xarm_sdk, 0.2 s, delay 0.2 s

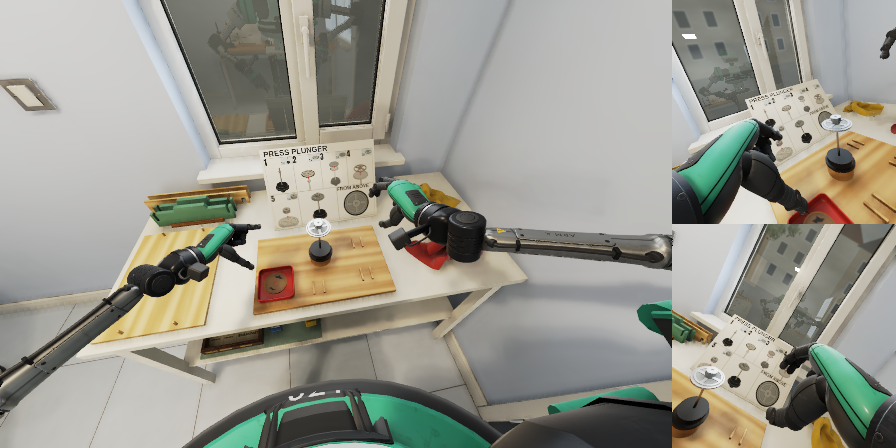R 457 -175 1059, 51 24 -83, 83 9 54, 59, tips 15 10 124, 23 84 125, 6 84 125, -10 40 66, -22 39 60. L 471 149 956, 25 -56 -79, -88 20 -43, 65, tips 15 8 124, 15 -100 125, 6 -44 74, -10 -40 66, -21 -39 59. Base. Head -9 47. Camera 86 -12 1434, 66 -10 -74, -15 -99 0
right.set_servo_cartesian([457.3, -175.1, 1059.4, 146.7, -8.7, 102.0])
right.set_gripper_position(527)
right.move_thumb(15.0, 9.6, 124.4)
right.move_index(23.2, 84.0, 125.4)
right.move_middle(6.0, 84.1, 125.3)
right.move_ring(-9.8, 40.5, 65.9)
right.move_little(-21.7, 39.1, 59.7)
left.set_servo_cartesian([470.6, 148.6, 956.5, -151.5, -26.3, -116.4])
left.set_gripper_position(577)
left.move_thumb(15.3, 8.2, 124.2)
left.move_index(15.2, -100.3, 125.5)
left.move_middle(6.1, -43.5, 74.0)
left.move_ring(-9.8, -40.2, 65.8)
left.move_little(-21.4, -39.3, 59.5)
base.move(0.0, 0.0, 0.0)
head.move(-8.7, 46.7)

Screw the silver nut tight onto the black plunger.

right.set_servo_cartesian([456.7, -178.2, 1059.5, 146.2, -8.5, 102.9])
right.move_thumb(15.1, 9.7, 124.3)
right.move_index(23.2, 84.2, 125.4)
right.move_middle(6.0, 84.3, 125.3)
right.move_ring(-9.8, 40.5, 66.1)
right.move_little(-21.5, 39.1, 59.7)
left.set_servo_cartesian([468.7, 152.9, 958.7, -150.8, -25.6, -116.5])
left.set_gripper_position(581)
left.move_thumb(15.4, 8.8, 124.5)
left.move_index(15.0, -102.7, 125.2)
left.move_middle(6.1, -43.6, 74.1)
left.move_ring(-9.8, -40.3, 65.8)
left.move_little(-20.8, -39.4, 59.0)
base.move(0.1, 0.1, 0.0)
